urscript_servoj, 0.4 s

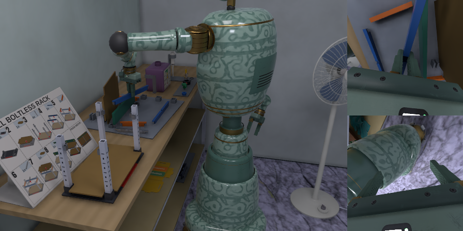R joints 22 -5 117 64 125 98 46, 77 -342 599, 0 49 -87, 1 -87 -49, 110. L joints 99 57 -118 106 -117 78 128, 433 309 951, 0 0 -100, 98 18 1, 12. Torso joints 398. Base. Camera -865 1270 1566, 65 -63 -42, -70 -71 -2
servoj([0.3871, -0.0924, 2.0337, 1.1233, 2.1751, 1.7067, 0.8108]) # right
rq_move(0) # right
servoj([1.7213, 0.9923, -2.0589, 1.8499, -2.0422, 1.3560, 2.2399]) # left
rq_move(228) # left
set_torso([0.398])
set_base([0.000, 0.000, 0.0000])

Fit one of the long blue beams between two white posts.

servoj([1.7651, 1.0443, -2.0591, 1.8434, -2.0220, 1.3965, 2.1626]) # left
rq_move(255) # left
set_base([0.000, 0.000, 0.0001])
